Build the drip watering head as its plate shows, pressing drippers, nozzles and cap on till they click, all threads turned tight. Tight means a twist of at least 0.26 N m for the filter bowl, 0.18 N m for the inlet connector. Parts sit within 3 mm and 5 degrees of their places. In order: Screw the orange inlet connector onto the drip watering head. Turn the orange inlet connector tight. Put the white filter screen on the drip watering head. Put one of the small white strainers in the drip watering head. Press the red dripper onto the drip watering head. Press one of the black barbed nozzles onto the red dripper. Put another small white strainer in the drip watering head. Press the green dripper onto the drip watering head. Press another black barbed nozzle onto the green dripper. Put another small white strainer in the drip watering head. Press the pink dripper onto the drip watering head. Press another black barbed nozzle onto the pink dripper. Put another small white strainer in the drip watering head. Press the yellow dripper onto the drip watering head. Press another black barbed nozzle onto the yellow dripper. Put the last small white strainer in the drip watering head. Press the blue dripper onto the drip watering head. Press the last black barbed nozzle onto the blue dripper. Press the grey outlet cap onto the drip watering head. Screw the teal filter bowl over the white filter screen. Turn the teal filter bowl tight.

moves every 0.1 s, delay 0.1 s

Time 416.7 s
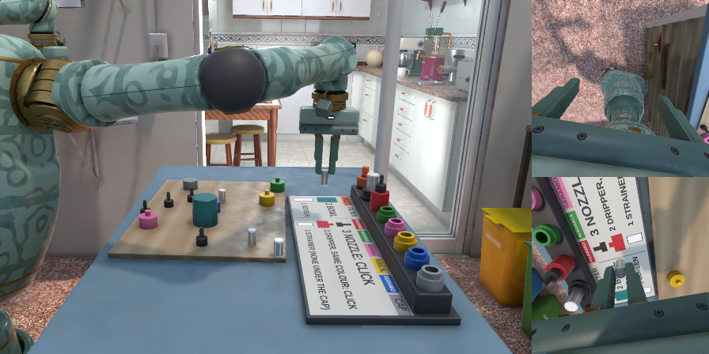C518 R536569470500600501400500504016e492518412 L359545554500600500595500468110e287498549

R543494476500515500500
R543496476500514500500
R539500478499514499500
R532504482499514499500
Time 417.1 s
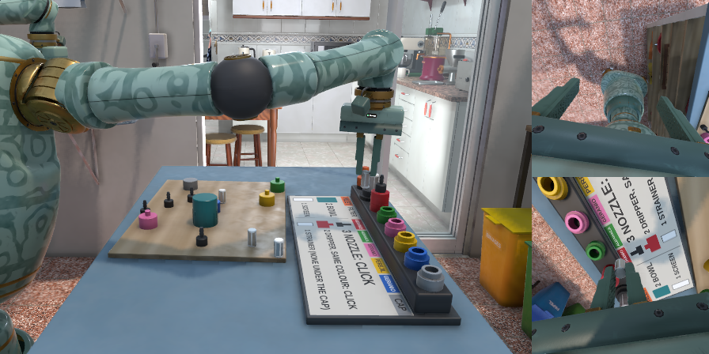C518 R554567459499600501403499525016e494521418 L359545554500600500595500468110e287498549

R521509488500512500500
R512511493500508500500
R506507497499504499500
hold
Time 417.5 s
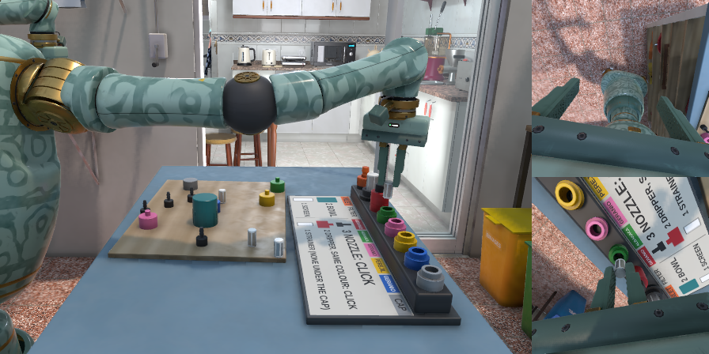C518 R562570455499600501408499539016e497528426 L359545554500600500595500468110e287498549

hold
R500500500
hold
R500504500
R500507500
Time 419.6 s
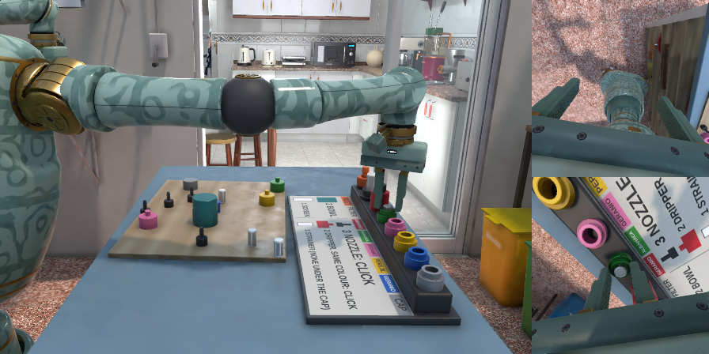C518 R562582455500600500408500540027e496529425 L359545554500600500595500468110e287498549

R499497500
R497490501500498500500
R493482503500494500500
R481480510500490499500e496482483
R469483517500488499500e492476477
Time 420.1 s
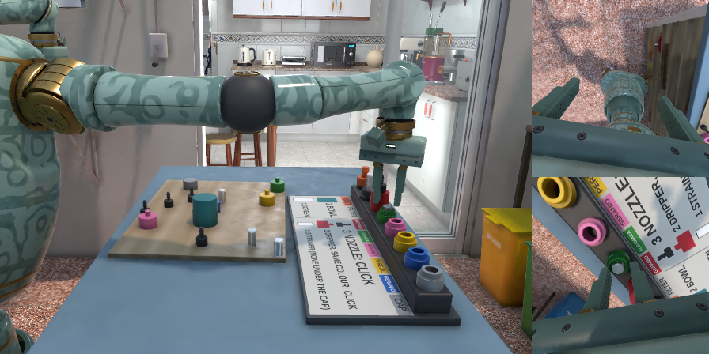C518 R561578456500600500407500536027e496527424 L359545554500600500595500468110e287498549

R459490523500487500500
R456496528500487501500
R456500533500487501500
R458502536500487501500
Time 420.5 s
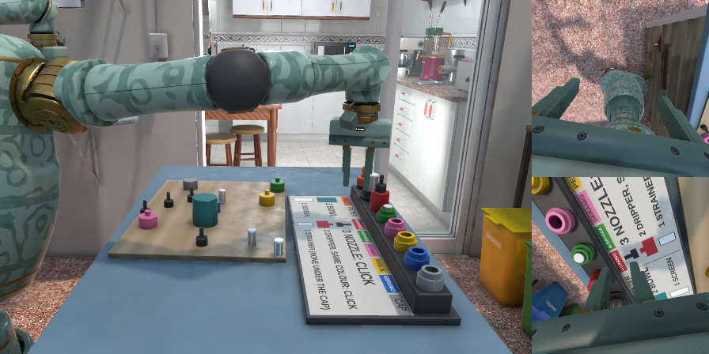C518 R546574465501600500402501519027e493518415 L359545554500600500595500468110e287498549

R460503539501487501500
R463504541501487501500
R467504544500486501500
R470504546500486500500
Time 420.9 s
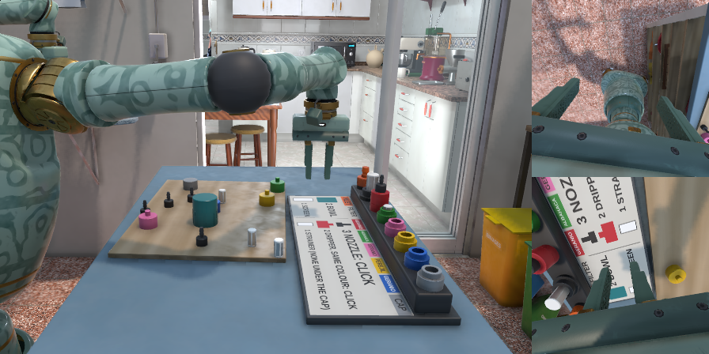C518 R529575481500600500400500500027e494520418 L359545554500600500595500468110e287498549

R473504548501487500500
R477504549501487500500
R480506550500487501500
R482508550500487500500e500519548
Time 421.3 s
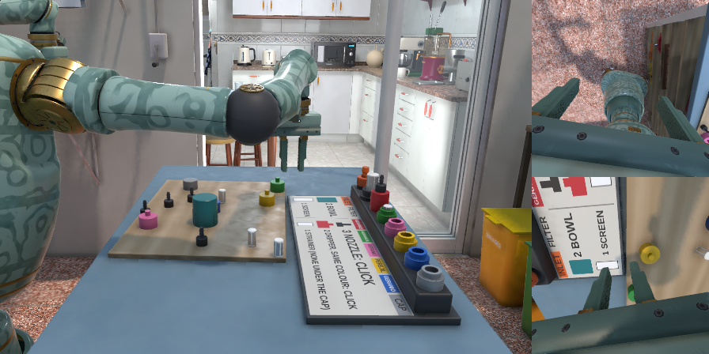C518 R517577501500600500402500480027e497535433 L359545554500600500595500468110e287498549

R487510545500487500500e498508541
R491511537501487500500e497504532
R495513525501490500500e498501521
R498513514501493499500e498504510
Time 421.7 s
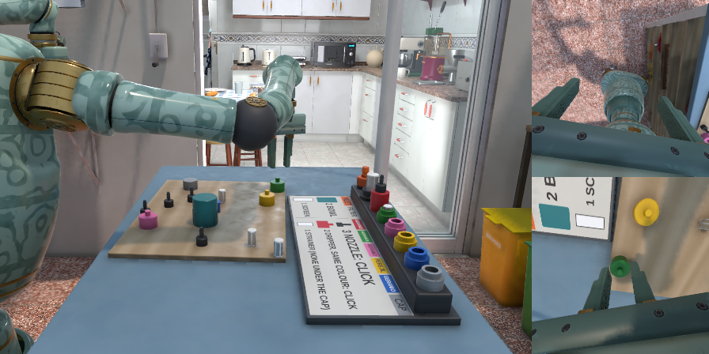C518 R511581520499600500408499461027e497541451 L359545554500600500595500468110e287498549

R500508506e499503504
R500503501500499500500
hold
hold
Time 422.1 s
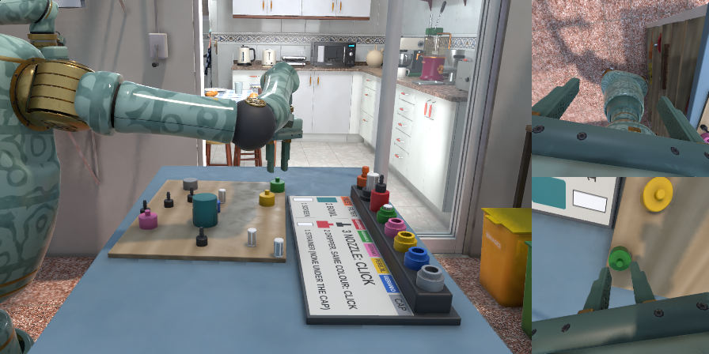C518 R511585524500600500411500455027e496541455 L359545554500600500595500468110e287498549

hold
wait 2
R500499498
hold
hold
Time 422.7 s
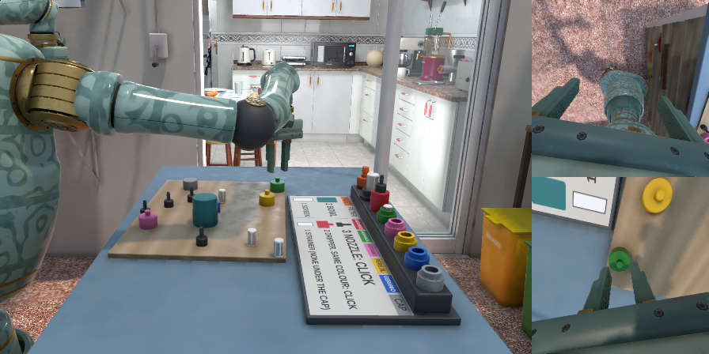C518 R511585524500600500411500455027e496541454 L359545554500600500595500468110e287498549

hold
R500508499
R500515499500500500492
R500515499
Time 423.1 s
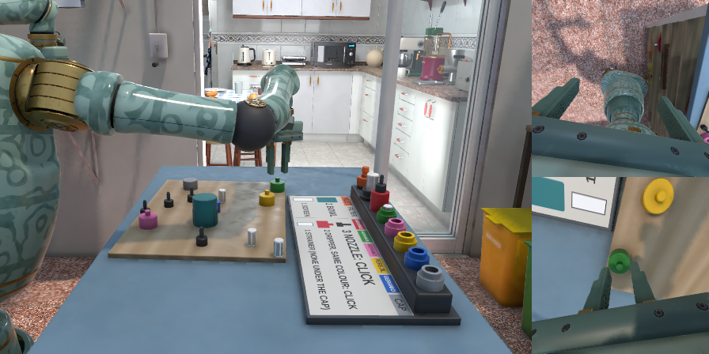C518 R511587524500600500411500455025e496542454 L359545554500600500595500468110e287498549

R500510499
R500505500
hold
hold
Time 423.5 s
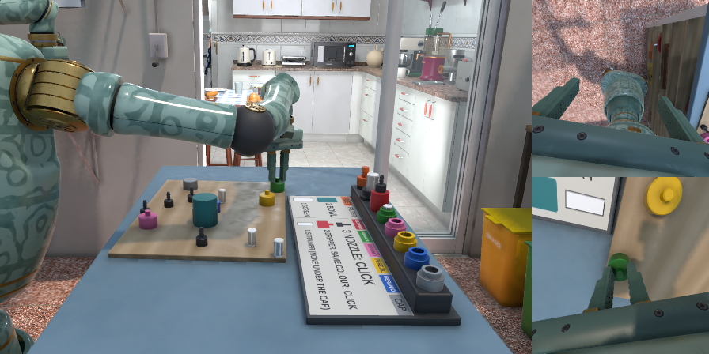C518 R511591524500600500411500455019e496544454 L359545554500600500595500468110e287498549

R500499499500500500480
hold
hold
hold
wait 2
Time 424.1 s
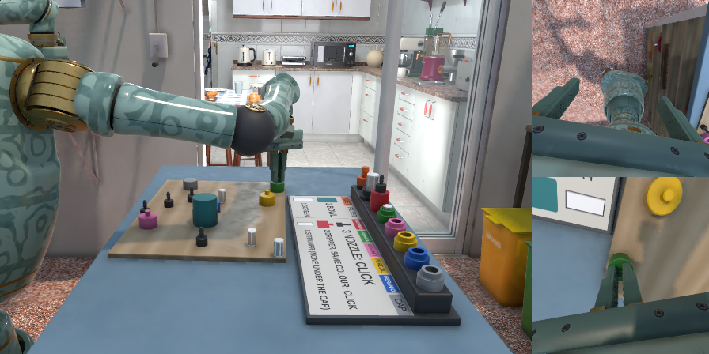C518 R511591524500600500411499455008e496544453 L359545554500600500595500468110e287498549

R500490499
R502480497
R507472490
R512470482
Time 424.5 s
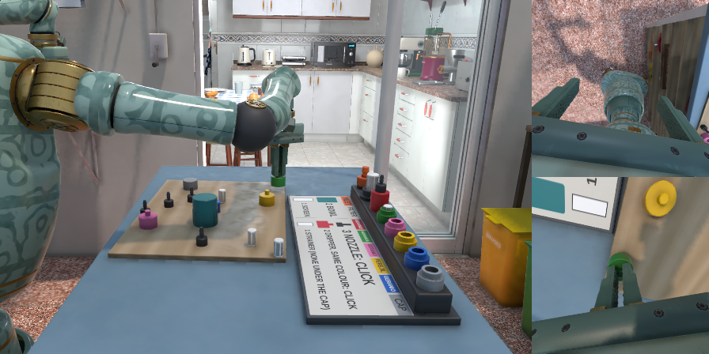C518 R512586523500600500411500455008e496542453 L359545554500600500595500468110e287498549

R519471473500499500500
R524475466
R527479462
R528482460
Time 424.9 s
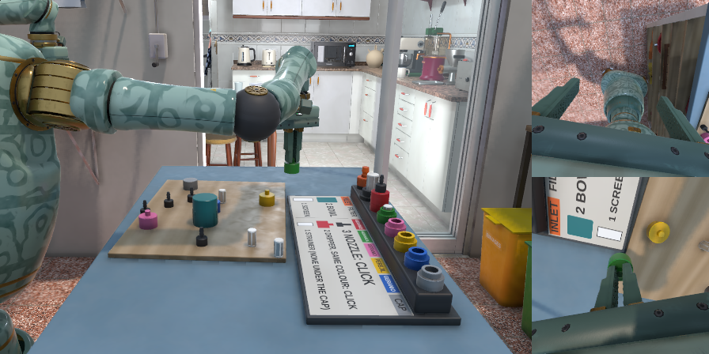C518 R521574511500600500411500455008e498535445 L359545554500600500595500468110e287498549

R529485460
R529487460
R529487460
R529487459500500499500
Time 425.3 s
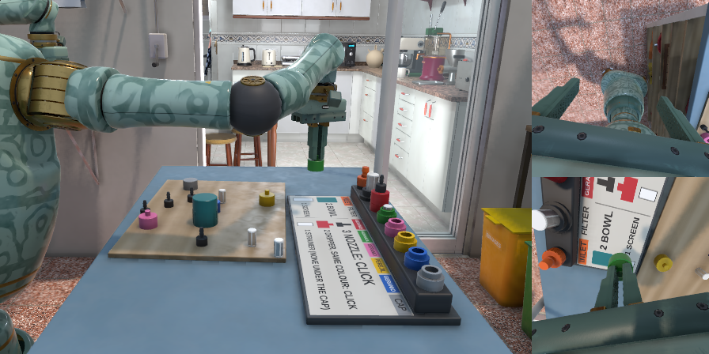C518 R533568494499600500411499455008e498530434 L359545554500600500595500468110e287498549

R529487459
R529488460
R529489460
R530490459
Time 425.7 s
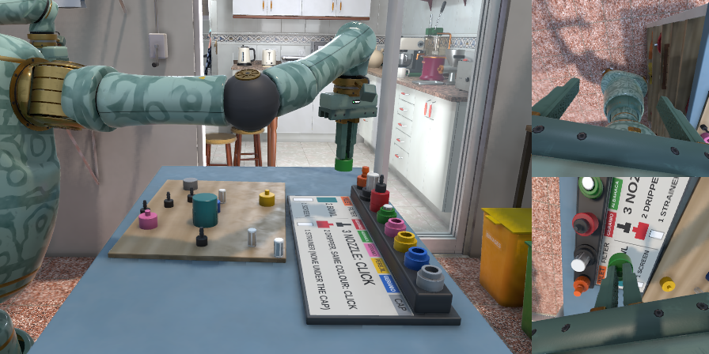C518 R546563477500600500411500455008e497527428 L359545554500600500595500468110e287498549

R530494459
R529500461
R524510467
R518518476500500499500
